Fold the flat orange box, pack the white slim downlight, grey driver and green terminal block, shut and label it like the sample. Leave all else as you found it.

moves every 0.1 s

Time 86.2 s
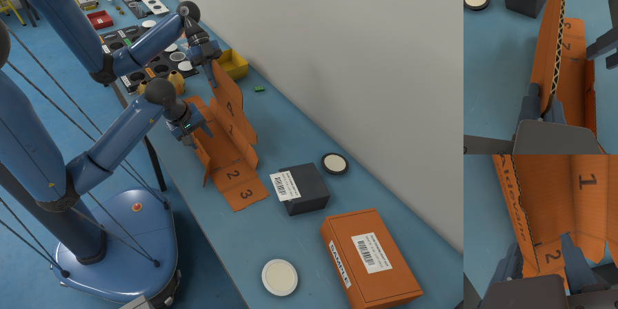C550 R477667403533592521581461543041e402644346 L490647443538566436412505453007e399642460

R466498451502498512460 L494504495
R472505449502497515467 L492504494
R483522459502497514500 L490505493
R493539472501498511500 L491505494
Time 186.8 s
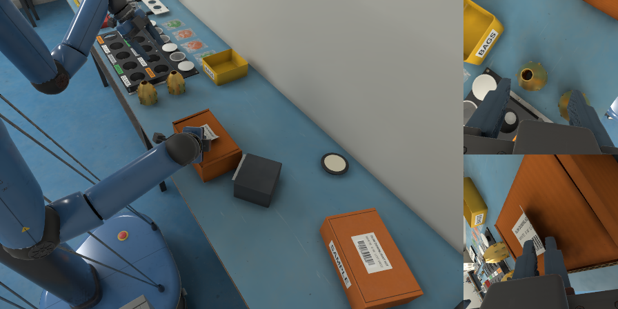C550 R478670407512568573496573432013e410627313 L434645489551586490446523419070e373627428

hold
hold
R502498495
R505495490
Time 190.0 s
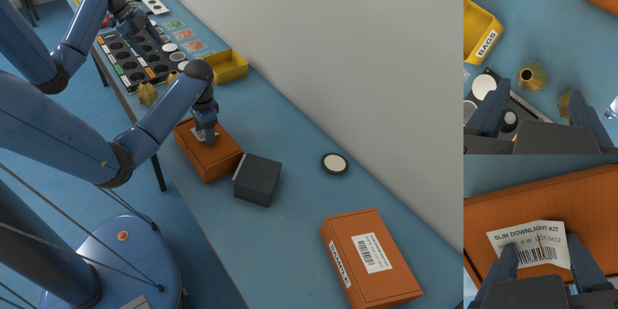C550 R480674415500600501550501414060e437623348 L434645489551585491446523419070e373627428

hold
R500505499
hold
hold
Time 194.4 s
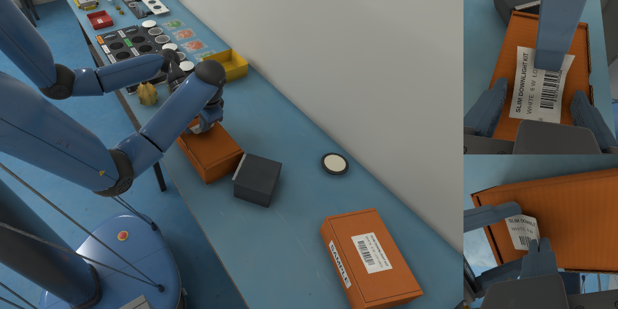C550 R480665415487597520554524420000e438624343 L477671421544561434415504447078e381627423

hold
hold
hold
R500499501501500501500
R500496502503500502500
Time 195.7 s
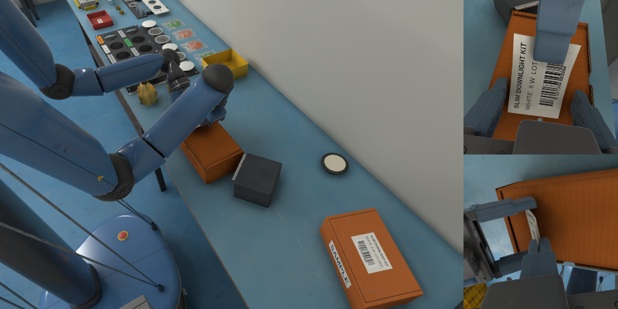C550 R480660417477591535551542425000e439624341 L477671421544561434415504447078e381627423

R502495499505500504500
R502496499504500503500
hold
R501500500
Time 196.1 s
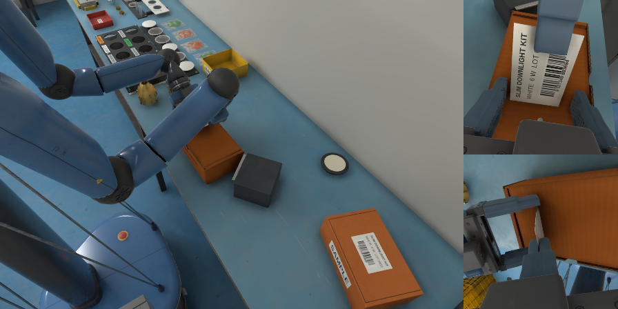C550 R480658416473587540549548428000e440625339 L477671421544561434415504447078e381627423

hold
hold
R501502497502500504500 L498498501
R501503492505500508500 L496490503501499502500
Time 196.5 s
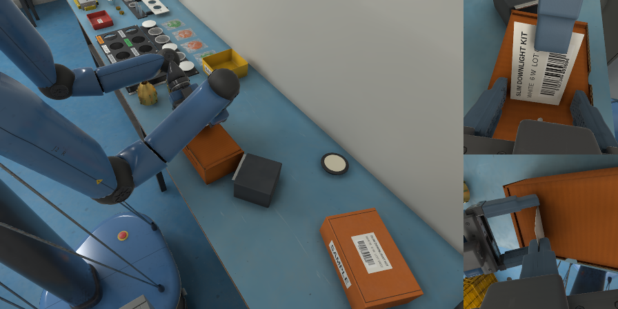C550 R480658416471586541548550428000e440625339 L476671421543561434415503447078e381627422

R504506489512500511500 L497484504502499502500
R506510489517500512500 L496486503503499502460
R506512489515500510500 L497490501505499503460
R505513490510500506500 L498496499506500504460
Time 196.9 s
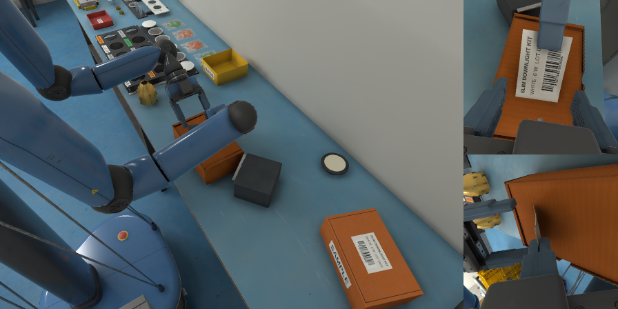C550 R482662411458570557538571441000e440626334 L475665423542566438416503446078e379627422

R504513493505500503500 L500499498505500503500
R503513496 L502500497505500503460
R502513497498500499500 L504502493505500503460
R502512497496500498500 L506505491504500503472
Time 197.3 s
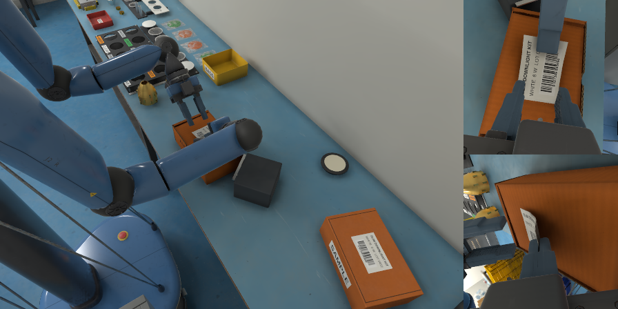C550 R484668408456567560536574443000e440626333 L476665421539573443416503446038e380627421

R501510498496500497500 L506508490504500503500
R501508498496500497500 L506510490503500502500
R500505499 L505511492502500501500
L503510496
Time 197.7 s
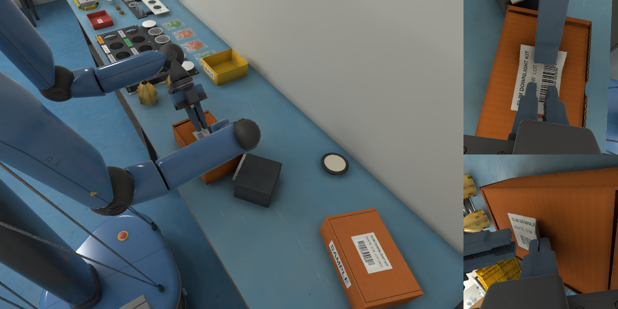C550 R484671408458572556539570440000e440626333 L478669417536576446416502446012e382627421

L501510499
L500509500
L499507500
hold
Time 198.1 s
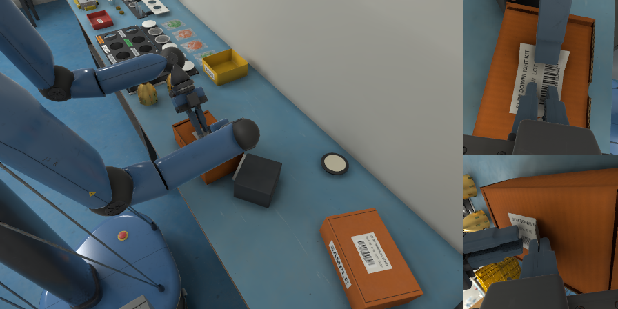C550 R484671408459572556539570440000e440625333 L479671416537576447416503446012e382627421

hold
R500500500499500501513
R500499500
R500496500
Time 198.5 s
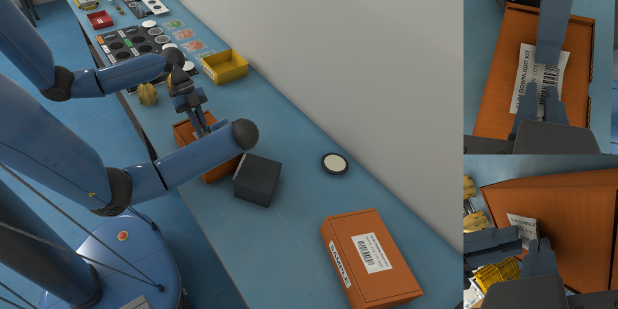C550 R484671408460572556540569440000e440626333 L479671416537576446416503446012e382627421

R502493497499500502530
R509485488
R517479478498503500500
R518483474491511497500
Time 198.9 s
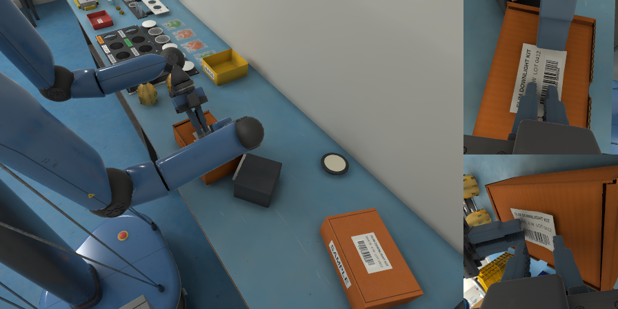C550 R487665403461573556538569438031e440626332 L479671416537576446416503446012e382627421

R516491472484519495500
R513496476481524494500
R510499480480525493500
R508501481479525493500
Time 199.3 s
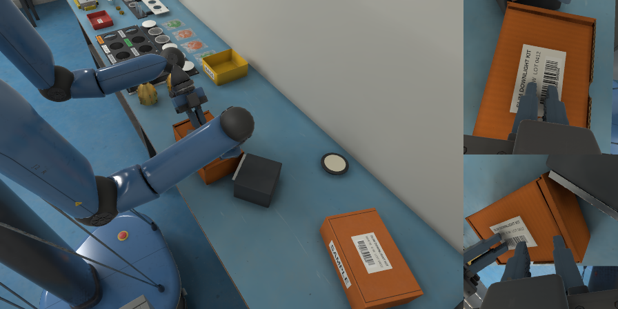C550 R493663392485589543518546413031e434627329 L479671416537576447416503446012e382627421

R508503481479525493500
R507506483480525493500
R506510484480525493500
R504513485480524492500
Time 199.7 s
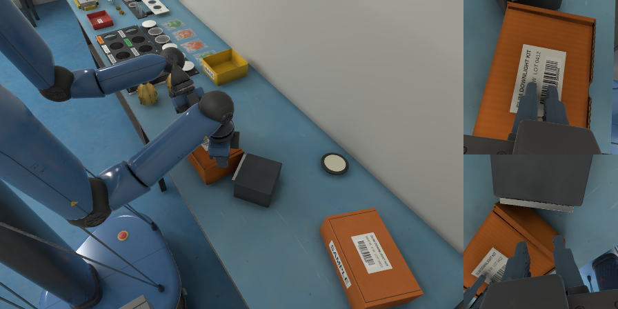C550 R496665383507599515485516402031e430628329 L479671416537576447416503446012e382627421

R502513487481523493500
R501508493488514496500
R501503498
R501501500
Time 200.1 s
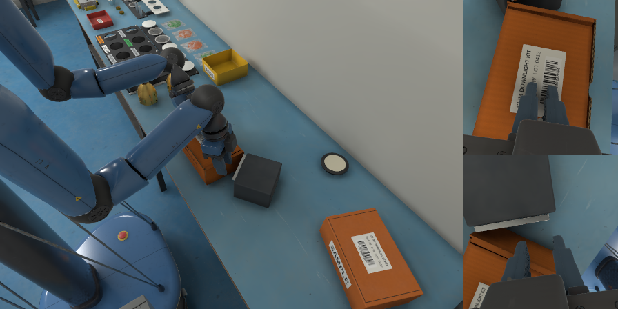C550 R496669380515599494465500407031e430628330 L479671416537576446416503446012e382627421

R501500500500500500500
R501502501 L499505500502500502500
R503515500 L500500499509500506500
R505529499 L501495498517499512500
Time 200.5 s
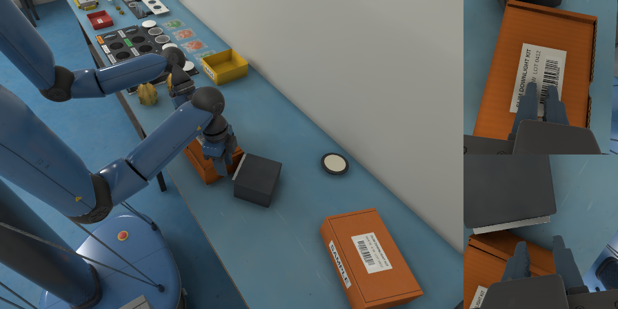C550 R496671380515599494464500407031e430628330 L479671416534580451416503446012e383627420

R505534498 L504495495523499516500
R504533498 L505499492528499518500
R504530497 L505503492529499518500
R505524497 L503505494526499517500
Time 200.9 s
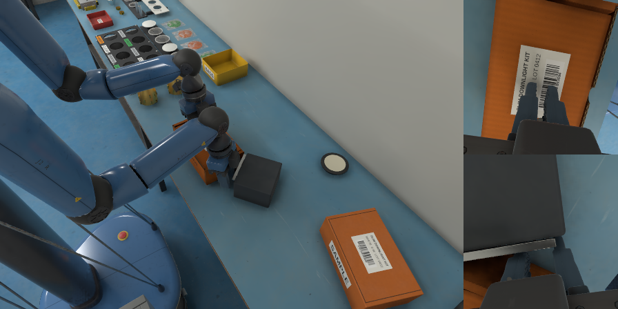C550 R499686379514599494464500407031e430628330 L480671413511599487416503446012e395624417

R507514497 L501506498516500510500
R509504498 L500506500505500503500
R513499499 L499507501
R518498499 L500506501
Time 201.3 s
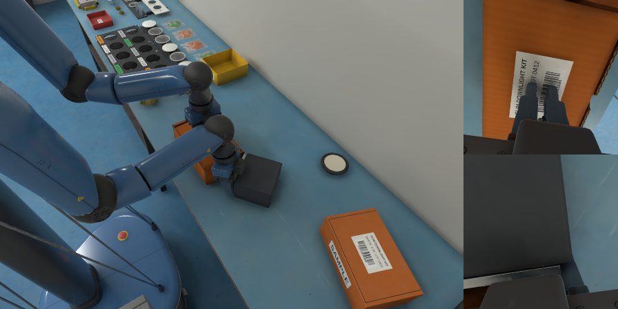C550 R501690378514599494465500406030e432627331 L481674413502600501416503446012e400622414

R527499496500499499500 L500505501
R533500495 L501505500
R536499493500498500500 L504500497
R535499490500495500500 L506496494
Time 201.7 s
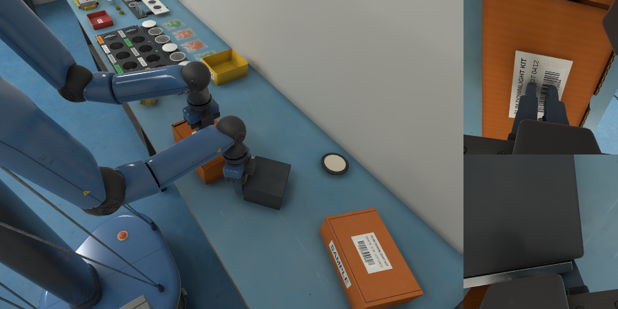C550 R510690377514599495469499405031e437626334 L480674413503600502416503446012e400622414

R534500487501494499500 L511495487
R531498486501492500500 L513497481
R530498485500490499500 L509502486
R530498485500488499500 L505505495
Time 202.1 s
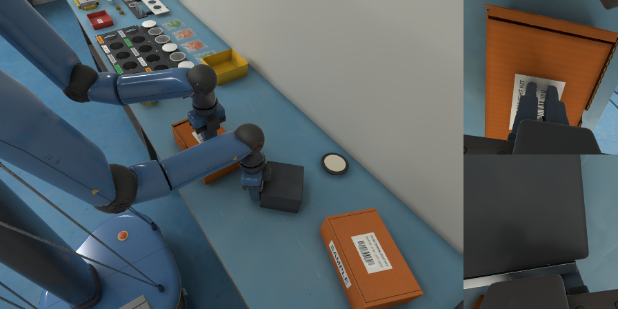C550 R521690371515599497482500402031e443625334 L484672407503600501416503446012e404621412

R529499485500487500500 L503508499
R528499486500487500500 L502508500
R526499487501486500500 L502506500
R526499488501486500500
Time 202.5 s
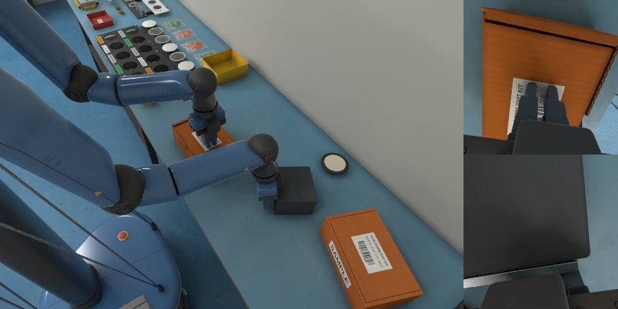C550 R528690364515599500504500400031e447624333 L484674406503600501416503446012e404620412

R524500489500487500500
R522499491500489500500
R517498495500493499500
hold
